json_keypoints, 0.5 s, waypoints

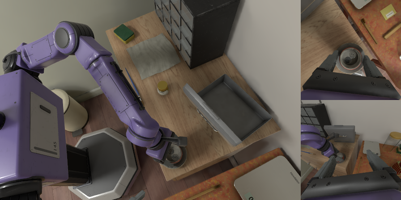R 423 -330 1053, 80 42 -44, 51 -85 12, 94. L 508 -179 870, 30 -25 -92, -61 -79 1, 76. Camera 500 -291 1581, -2 43 -90, 96 -25 -14
{"right": {"points": [327.7, -379.8, 1106.0, 394.2, -281.4, 1046.4, 452.5, -378.4, 1060.3]}, "left": {"points": [471.7, -148.9, 981.0, 478.6, -216.7, 871.1, 537.3, -140.3, 869.8]}}

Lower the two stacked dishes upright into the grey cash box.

{"right": {"points": [327.3, -379.5, 1106.3, 393.9, -281.2, 1046.7, 452.1, -378.2, 1060.7]}, "left": {"points": [474.5, -104.9, 999.0, 489.1, -177.1, 900.1, 510.8, -126.9, 883.2]}}
